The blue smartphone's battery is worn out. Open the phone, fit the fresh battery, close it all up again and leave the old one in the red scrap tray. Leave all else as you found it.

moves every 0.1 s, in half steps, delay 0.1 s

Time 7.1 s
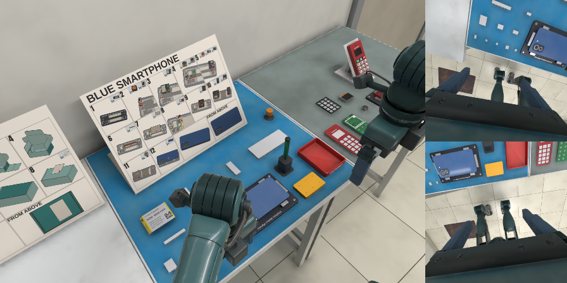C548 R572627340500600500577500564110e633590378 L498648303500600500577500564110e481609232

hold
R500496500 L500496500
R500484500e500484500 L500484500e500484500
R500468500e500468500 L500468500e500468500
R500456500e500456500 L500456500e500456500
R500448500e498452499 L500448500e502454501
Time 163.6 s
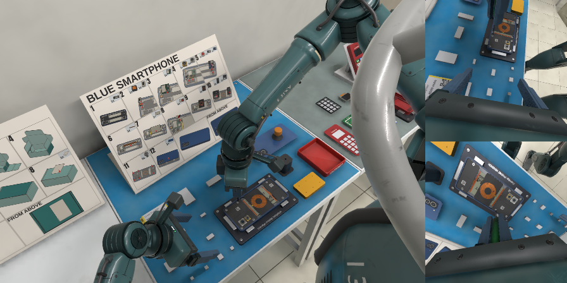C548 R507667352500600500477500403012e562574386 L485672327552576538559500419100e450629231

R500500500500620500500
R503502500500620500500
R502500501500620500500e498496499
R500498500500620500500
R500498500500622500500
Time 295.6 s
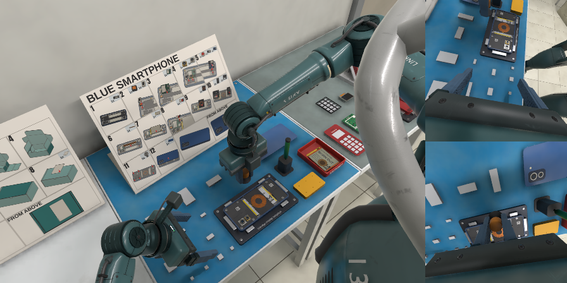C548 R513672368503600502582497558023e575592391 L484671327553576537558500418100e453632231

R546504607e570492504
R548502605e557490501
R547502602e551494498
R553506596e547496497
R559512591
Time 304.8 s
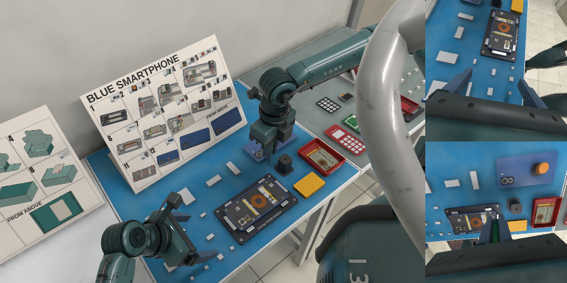C548 R527659373500600500569500572012e596586392 L484672327553577537558500418100e453632231

R454510459500466500500
R449510452500466500500e429500501
R446510449500466500500e424498497
R444510448500466500500
R446512449500466500500
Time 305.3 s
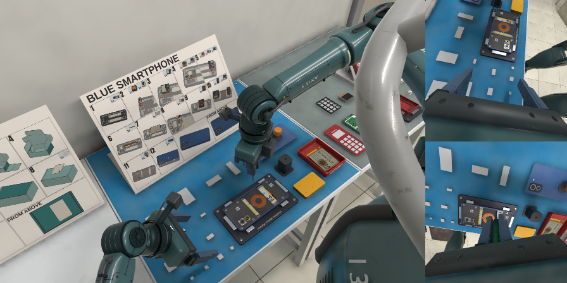C548 R514662361500600500544499590012e578587392 L484672327553577537558500418100e453632231

R449512452499466502500
R453512456499466502500
R460512461500466500500
R466512466500468500500
R476512475500468500500
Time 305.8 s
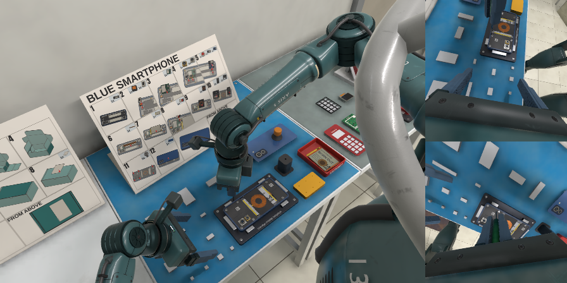C548 R502665349501600500514500599012e562590388 L484672327553577537558500418100e453632231

R484508484499466502500
R492504494499466502500
R496502499500466500500
R500500500500468500500
R500500500500470500500
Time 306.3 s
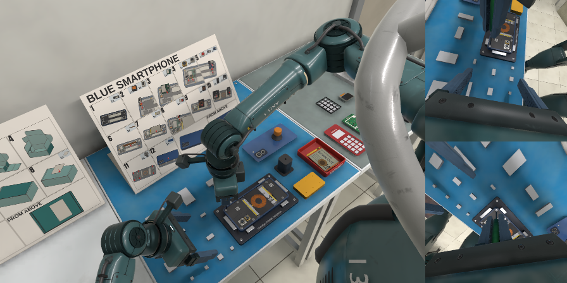C548 R499667347500600500486500599012e559590386 L484672327553577537558500418100e453632231

R500500500500480500500
R500500500
hold
hold
hold
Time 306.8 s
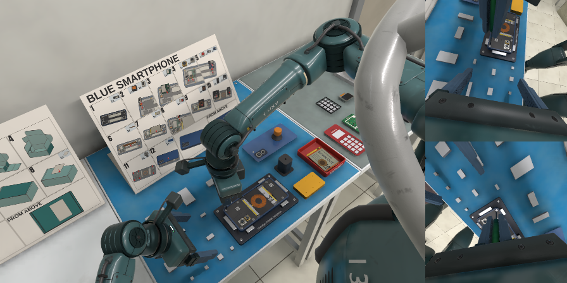C548 R499667346500600500472500596012e559590386 L484672327553576537558500418100e453632231

hold
hold
R502500501
R500500503
R500500503
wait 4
R500502500
hold
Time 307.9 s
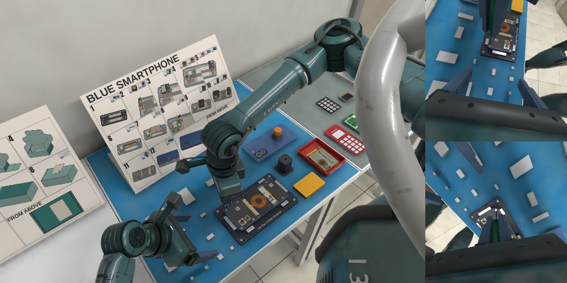C548 R499667347500600500472500596012e559590387 L484672327553576537558500418100e453632231

R500502500
hold
R500502500
hold
R500502500
R500502500
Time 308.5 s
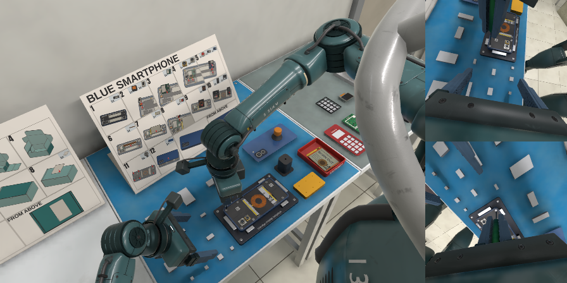C548 R499667347500600500472500596012e559590387 L484672327553576537558500418100e453632231

R498502499
R498502499
R500504500
R500504500502508501500
R502502501502548501500e500498500
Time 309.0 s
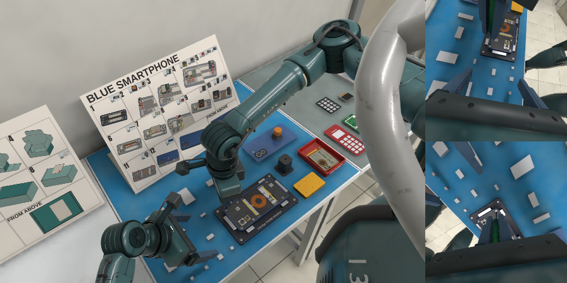C548 R499668347500600500474500597012e559591386 L484672327553576537558500418100e453632231

R502502501500592500500
R500502503498616499500
R500502503500622500500
R502502501500622500500
R502502501500622500500
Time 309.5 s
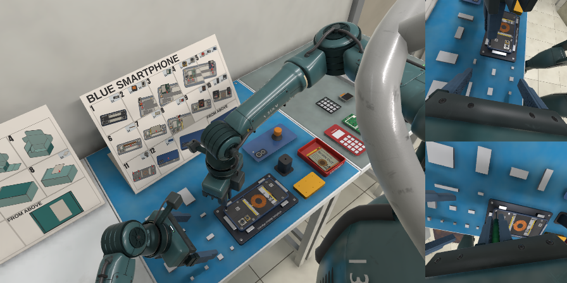C548 R499668347500600500557500582012e559592386 L484672327553576537558500418100e453632231

R502502501500622500500e504508501
R502502501500622500500
R500502500500622500500
R500502500500622500500
R500502500502622501500
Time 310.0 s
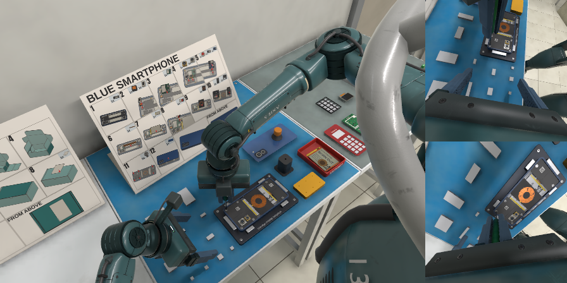C548 R499668347500600500597500476012e561596387 L484672327553576537558500418100e453632231

R501502498502622501500e504508501
R501502498499622502500
R501502498499622502500
R500504497500620500500
R498504499500622500500
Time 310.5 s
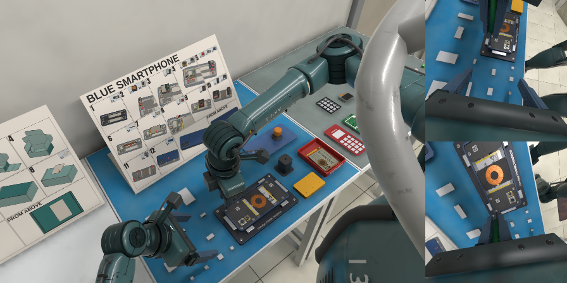C548 R500668347500600500522500402012e562599387 L484671327553576537558500418100e453632231

R498502499500622500500e501512498
R498502499500622500500
R498504499500622500500
R498504499500622500500
R498502499500622500500
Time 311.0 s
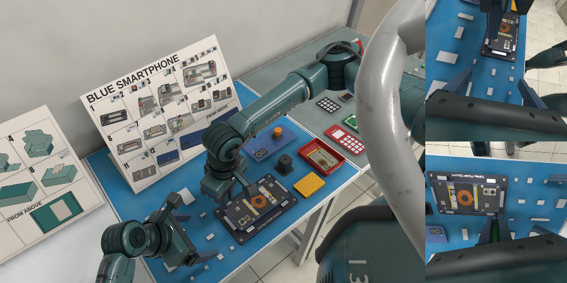C548 R500668346500600500430500429012e562602386 L484671327553576537558500418100e453632231

R498502499500622500500e504514498
R499502502502622501500
R499502502500618500500
R499502502500602500500
R499502502500580500500
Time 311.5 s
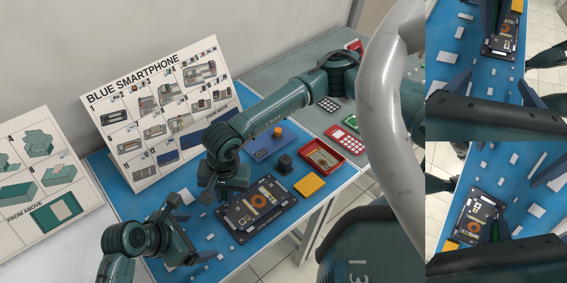C548 R499668346500600500404500528012e563606385 L484671327553576537558500418100e453632231

R499502502500546500500
hold
R500502500
R500502500502500501500
hold
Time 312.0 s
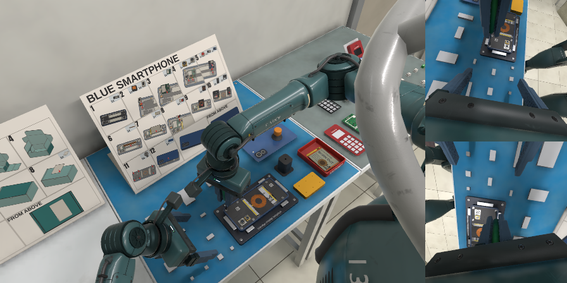C548 R499668347500600500416500554012e564608385 L484672327553576537558500418100e453632231

hold
R500496500
R500490500500492500500
R500490500500452500500e496480505
R500496500500408500500
R500498500500386500500
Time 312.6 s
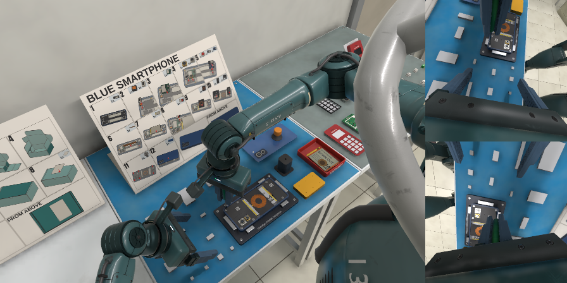C548 R499667346500600500409500542012e563607385 L484672327553576537558500418100e453632231

R502500501501384498500
R502498501500382500500
R500500500500382500500
R500500500500382500500
R502500501500382500500
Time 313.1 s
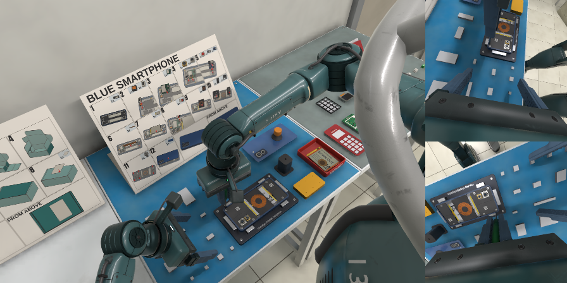C548 R499667347500600500419500442012e563603386 L484672327553576537558500418100e453632231

R502500501500382500500e497480503
R502500501500382500500
R500500500500382500500
R500500500500382500500
R500500500500382500500
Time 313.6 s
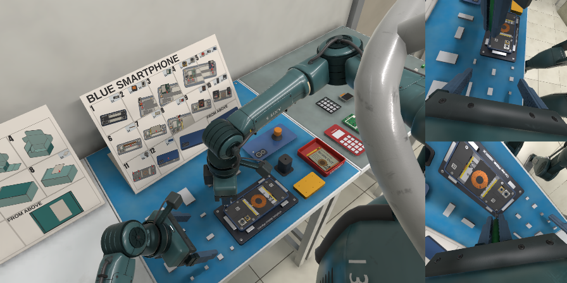C548 R500667347500600500522500403012e562598387 L484672327553576537558500418100e453632231

R500498500500380500500
R499498502500382500500
R499500502500382500500e493484499
R500500500501382498500
R497498500501382498500
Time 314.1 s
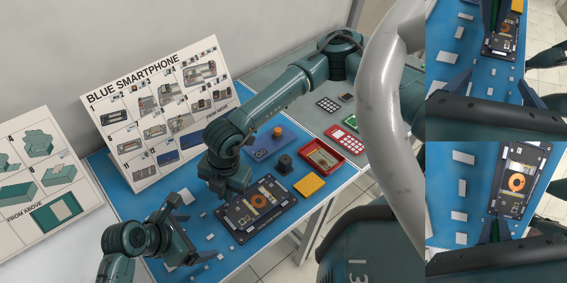C548 R500667347500600500597500474012e561595387 L484672327553576537558500418100e453632231

R497500500500382500500
R497500500500382500500
R500500500500382500500
R500500500500382500500
R501500498501382498500e496488499
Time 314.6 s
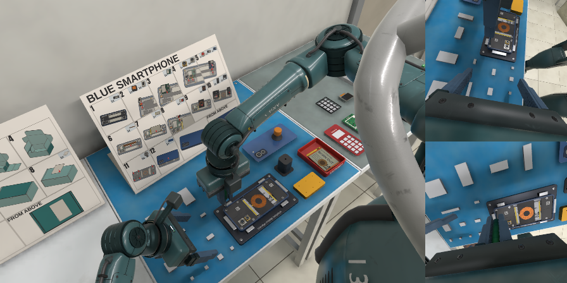C548 R499666347500600500577500564012e560593387 L484672327553576537558500418100e453632231

R500500497501382498500
R498500499500382500500
R500504500498390499500
R502506501500428500500
R500508500
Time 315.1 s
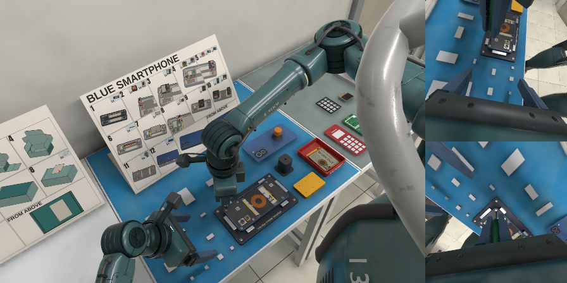C548 R499667347500600500475500597012e559591387 L484672327553577537558500418100e453632231

R500506500
R500504500500508500500
R500502500500546500500e496496499
R500502500500588500500
R500502500500610500500
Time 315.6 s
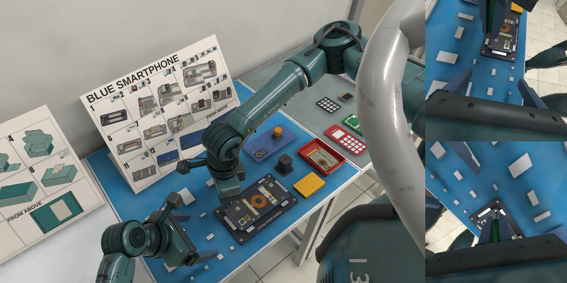C548 R499668347500600500483500599012e559591386 L484672327553576537558500418100e453632231

R502502501500614500500
R502502501499616502500
R500502500499616502500
R500502500500614500500
R500502500500616500500
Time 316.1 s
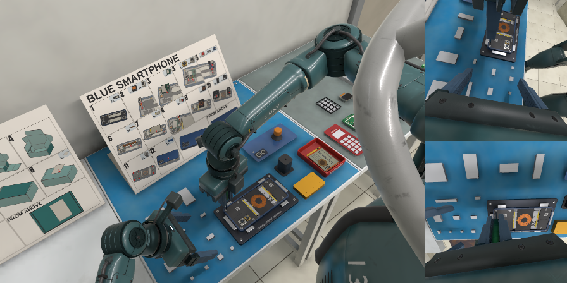C548 R499668347500600500575500566012e560594387 L484671327553576537558500418100e453633231

R500502500499616502500
R500502500499614502500
R500502500500616500500e501508498
R500502500500616500500
R500502500502614501500
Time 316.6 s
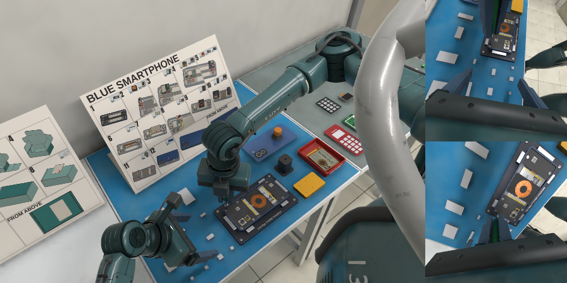C548 R500668347500600500595500468012e561597387 L484671327553576537558500418100e453632231

R500502500502614501500
R500502500500616500500
R500502500500616500500
R500502500502616501500e503508500
R500502500502616501500
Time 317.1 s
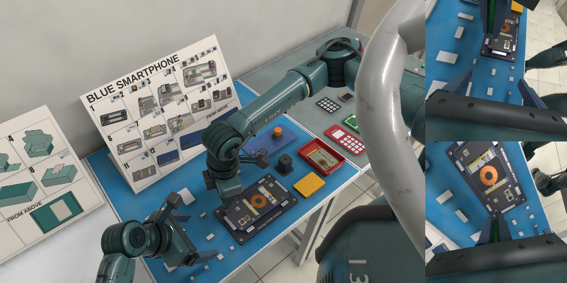C548 R500668347500600500509500400012e562601386 L484672327553576537558500418100e453632231

R499502502500614500500
R499502502500616500500
R500502500500616500500
R500502500500616500500
R500502500500614500500
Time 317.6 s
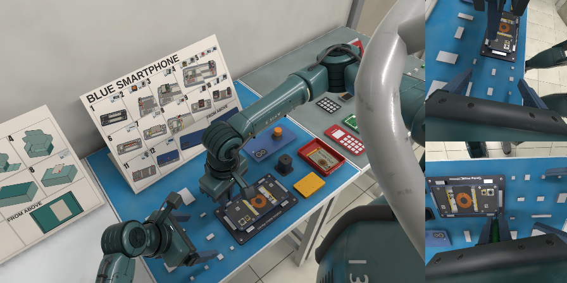C548 R499668346500600500418500442012e563605386 L484671327553576537558500418100e453632231

R500502500500614500500e503512497
R500502500500614500500
R500502500500612500500
R500502500500598500500
R500502500498576499500
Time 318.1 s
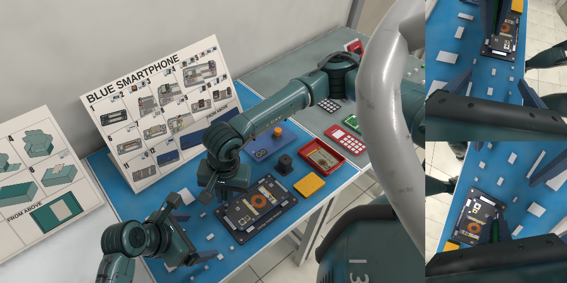C548 R499668347499600500408499540012e564609385 L484672327553577537558500418100e453632231

R500502500498542499500
hold
R501502498500502500500
hold
hold
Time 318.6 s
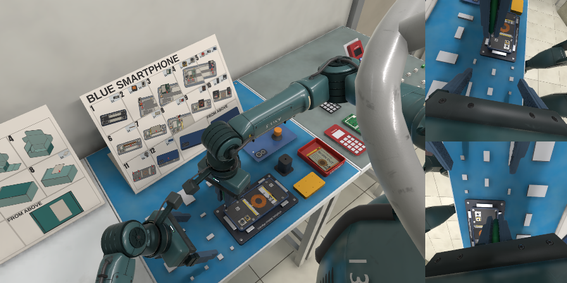C548 R499668347500600500422500563012e564610384 L484672327553576537558500418100e453632231

R500494500
R500490500500492500500
R500490500500450500500
R500496500501406498500
R502498501501384498500e495476506
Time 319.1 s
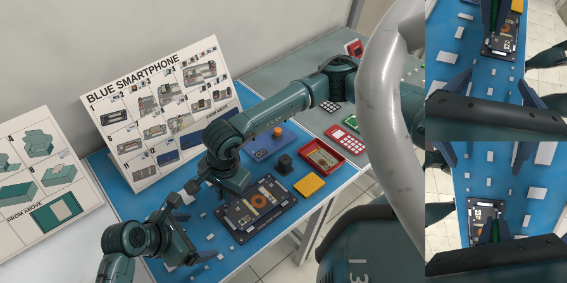C548 R499667347500600500414500551012e564609385 L484672327553576537558500418100e453632231

R500498500500382500500
R502498501500380500500
R501500498500380500500
R500500500500380500500
R500500500500380500500
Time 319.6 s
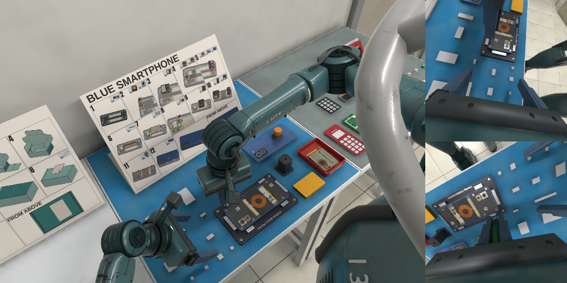C548 R500667346500600501420500440012e563604386 L484671327553576537558500418100e453632231

R500500500500380500500
R502500501500380500500e496482502
R500500500500380500500
R499498502500380500500
R500500500500380500500
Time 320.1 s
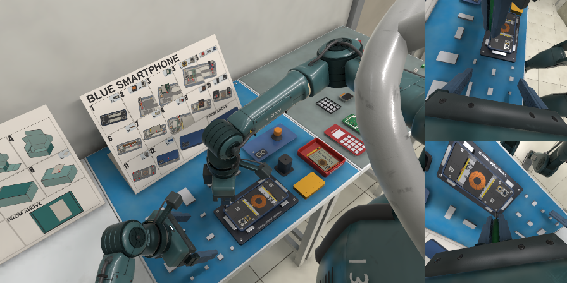C548 R500667347500600500517500401012e562600387 L484671327553576537558500418100e453632231

R500500503500380500500
R500500500500380500500
R499498502501380498500e496482502
R499500502501378498500
R497500500500378500500
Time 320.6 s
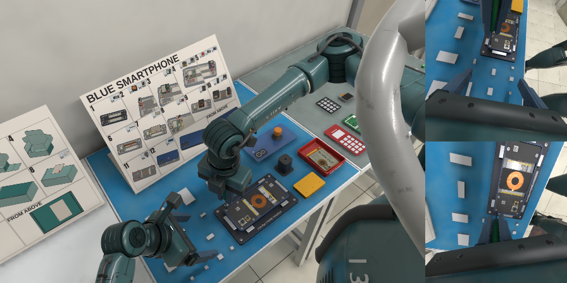C548 R500667347500600500591500459012e562597387 L484672327553577537558500418100e453632231

R498500499498380499500
R498500499500380500500
R500500500500380500500
R500500500500380500500e493482499
R500500500501380498500
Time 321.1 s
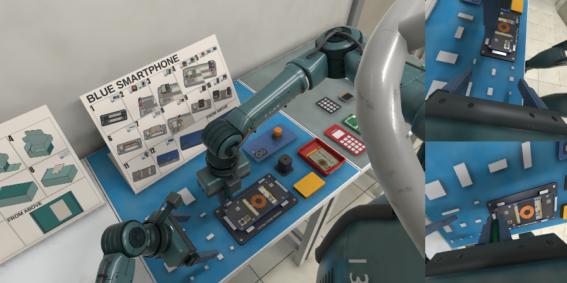C548 R499667347500600500571500570012e560593387 L484672327553576537558500418100e453632231

R500500500501380498500
R500500500500380500500
R500502500500386500500
R500506500500428500500
R498508499500472500500
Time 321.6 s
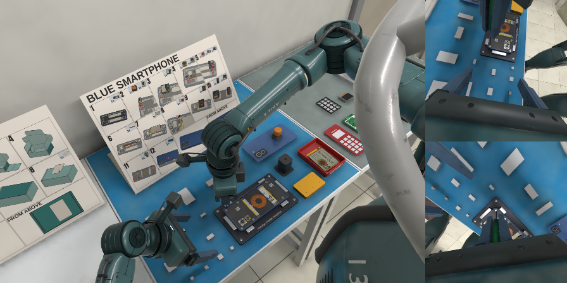C548 R499667347500600500483500598012e560591387 L484671327553576537558500418100e453632231

R500508500
R500504500500508500500
R502502501500546500500
R500502500500588500500
R500500500500610500500
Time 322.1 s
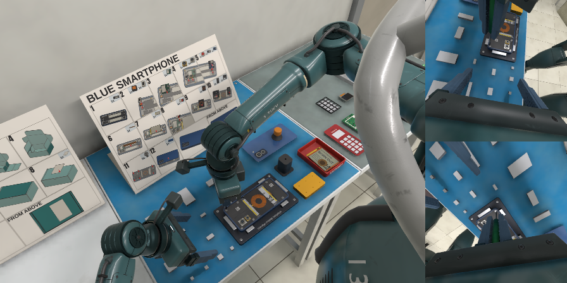C548 R499668347500600500483500599012e559592386 L484672327553576537558500418100e453632231

R500500500500616500500
R500502500499616502500e504506501
R500502500499616502500
R500502500499614502500
R500502500499614502500
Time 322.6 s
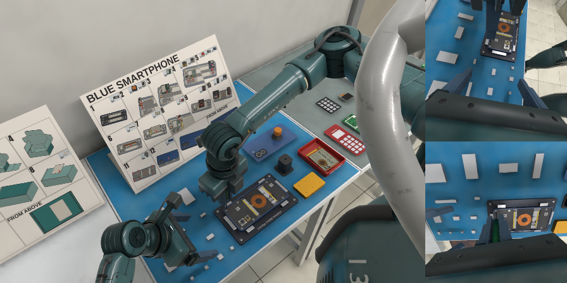C548 R499668347500600500582499557012e560595387 L484671327553577537558500418100e453632231

R500502500499614502500
R500502500502616501500
R498502499502616501500
R498502499502616501500e503508500
R498502499500614503500
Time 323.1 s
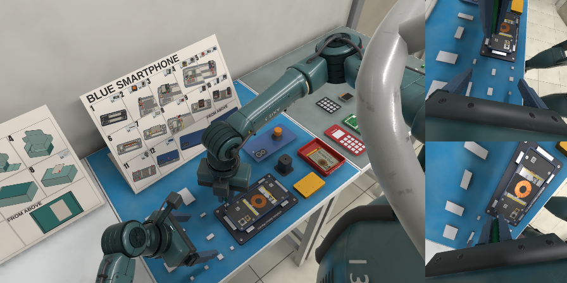C548 R500668347501600500594500467012e561598386 L484672327553576537558500418100e453632231

R500502500499616502500
R500502500499616502500
R500502500500614500500
R500502500500614500500
R500502500500616500500
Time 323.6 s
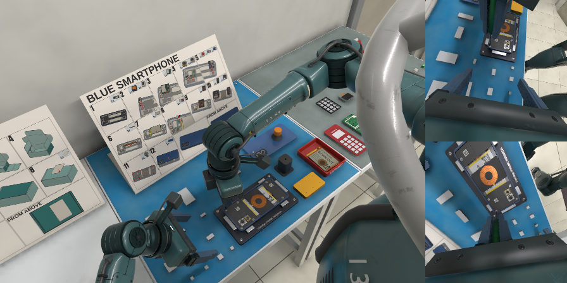C548 R500668347500600500519500402012e562601386 L484672327553576537558500418100e453632231

R500502500500616500500e501510498
R500502500500616500500
R500502500500616500500
R500504500500616500500
R499504502500614500500
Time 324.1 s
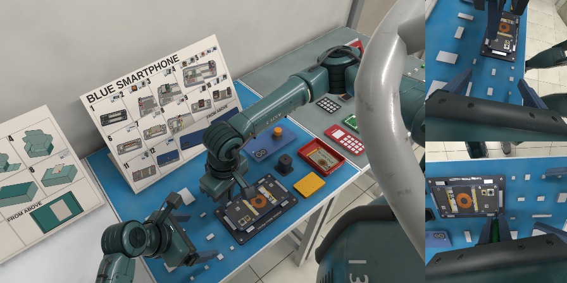C548 R500668347500600500424500435012e563605386 L484672327553576537558500418100e453632231

R499502502500614500500
R499502502501614498500
R499504502501612498500e501514496
R499504502500596500500
R500504500502576501500
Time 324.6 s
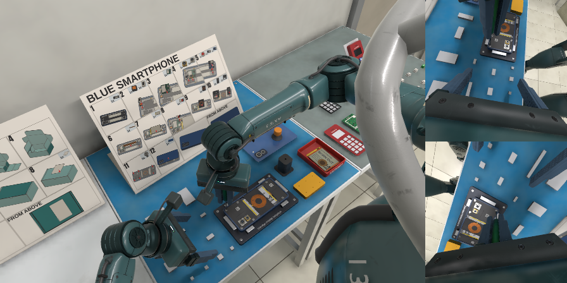C548 R499668347500600500408500540012e564610384 L484671327553576537558500418100e453632231

R500504500502544501500
R500504500500516500500
hold
hold
R500496500
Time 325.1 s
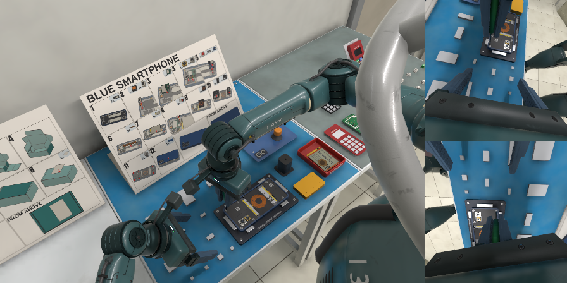C548 R499668347500600500423500563012e564611384 L484672327553576537558500418100e453632231

R500490500500490500500
R500490500500450500500
R500494500500406500500
R500498500500384500500
R500500500500380500500
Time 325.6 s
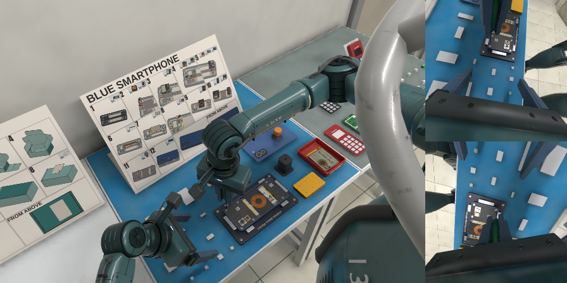C548 R499667346500600500406500533012e564609385 L484672327553576537558500418100e453632231

R501500498500380500500e495476506
R503498500500380500500
R500498500500380500500
R499500502500380500500
R500500503500380500500
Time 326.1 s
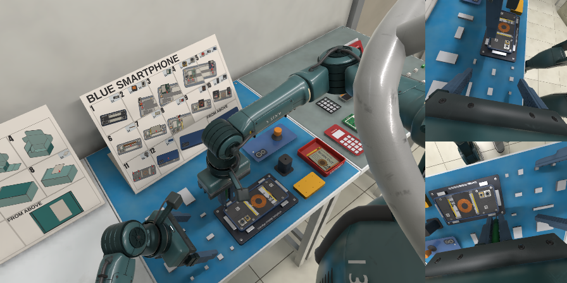C548 R500667346500600500435500424012e563604386 L484671327553576537558500418100e453632231

R502498501500380500500
R502500501500378500500
R500500500500378500500
R499500502500380500500e496482502
R500500500500380500500
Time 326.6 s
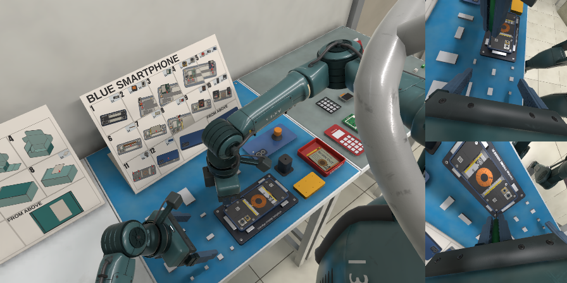C548 R500667347500600500527500404012e563601386 L484672327553576537558500418100e453632231

R499500502500380500500
R500500500500380500500
R499500502500380500500
R500500500500380500500
R498500499500380500500e494482500
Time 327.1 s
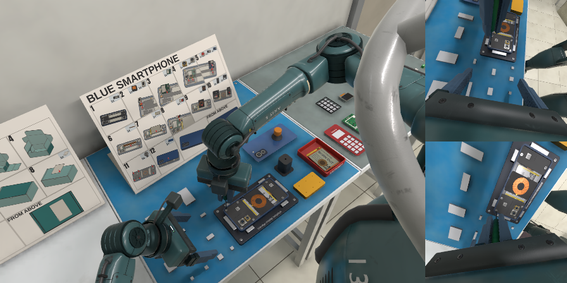C548 R499667347500600500600500490012e562597387 L484672327553576537558500418100e453632231

R498500499500380500500
R499498502501380498500
R500500500501380498500
R498500499500380500500
R498500499500378500500
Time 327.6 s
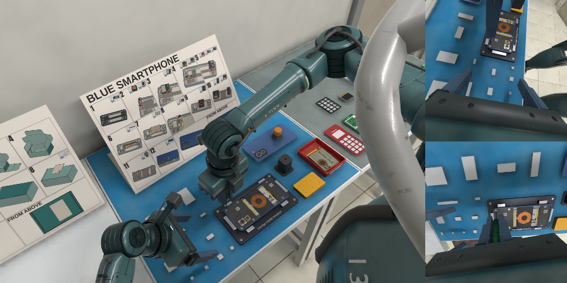C548 R499667347500600500555500584012e560594387 L484672327553576537558500418100e453632231

R500500500500378500500
R501502498501386498500
R501508498501428498500
R498510499
R499508502500496500500
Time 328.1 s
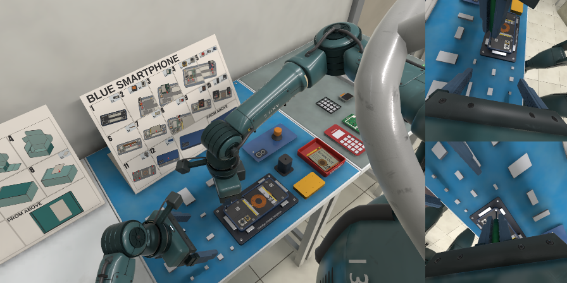C548 R499667347500600501473499596012e560592387 L484672327553576537558500418100e453632231

R500506500500506500500
R502504501499546502500e500498500
R502502501499590502500
R500502500500612500500
R500502500500616500500
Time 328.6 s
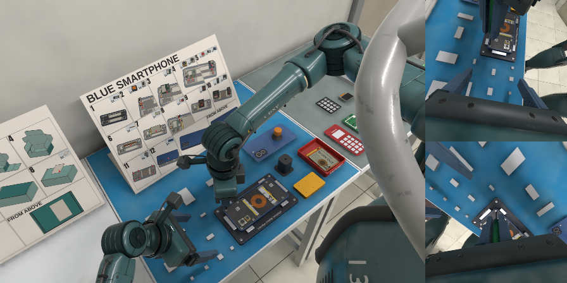C548 R499668347500600500512500599012e560593386 L484672327553576537558500418100e453633231

R500502500500616500500
R500502500499618502500
R499502502499618502500
R499502502499616502500
R500502500499616502500
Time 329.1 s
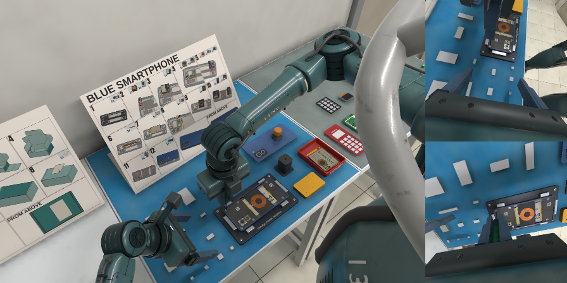C548 R499668347500600500587499548012e560596387 L484671327553576537558500418100e453633231

R500502500502616501500
R501502498502616501500
R501502498500616500500e501508498
R501502498499616502500
R501502498499616502500
